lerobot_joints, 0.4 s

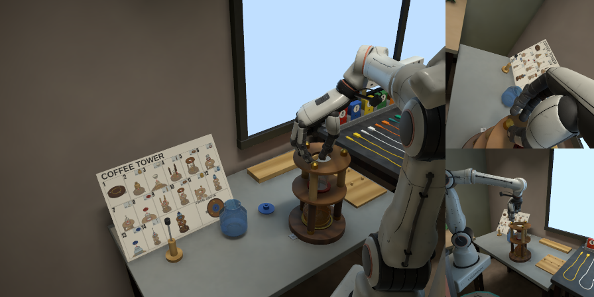R joints 53 -13 113 6 100 -129, 371 -193 324, -1 0 -100, 77 64 -1, 18, tips 21 46 176, 34 86 178, 9 86 178, -14 57 92, -31 56 84. Torso joints 396. Base. Camera -84 663 935, 59 -62 -52, -75 -66 -7
{"j1.pos": 52.8, "j2.pos": -13.0, "j3.pos": 113.2, "j4.pos": 5.9, "j5.pos": 100.4, "j6.pos": -128.9, "grip.pos": 13, "thumb_x.pos": 21.4, "thumb_y.pos": 46.5, "thumb_z.pos": 176.3, "index_x.pos": 33.8, "index_y.pos": 86.2, "index_z.pos": 178.4, "middle_x.pos": 8.7, "middle_y.pos": 85.9, "middle_z.pos": 177.6, "ring_x.pos": -13.8, "ring_y.pos": 57.0, "ring_z.pos": 92.2, "little_x.pos": -30.7, "little_y.pos": 55.9, "little_z.pos": 83.6, "t1.pos": 396.3, "forward.pos": 0.0, "left.pos": 0.0, "turn_left.pos": 0.0}

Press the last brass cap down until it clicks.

{"j1.pos": 52.8, "j2.pos": -12.8, "j3.pos": 113.0, "j4.pos": 5.9, "j5.pos": 100.5, "j6.pos": -128.8, "grip.pos": 9, "thumb_x.pos": 21.4, "thumb_y.pos": 49.5, "thumb_z.pos": 176.3, "index_x.pos": 33.8, "index_y.pos": 80.7, "index_z.pos": 177.4, "middle_x.pos": 8.7, "middle_y.pos": 82.4, "middle_z.pos": 177.6, "ring_x.pos": -13.8, "ring_y.pos": 57.0, "ring_z.pos": 93.5, "little_x.pos": -29.7, "little_y.pos": 55.0, "little_z.pos": 84.8, "t1.pos": 396.3, "forward.pos": 0.0, "left.pos": 0.0, "turn_left.pos": 0.0}
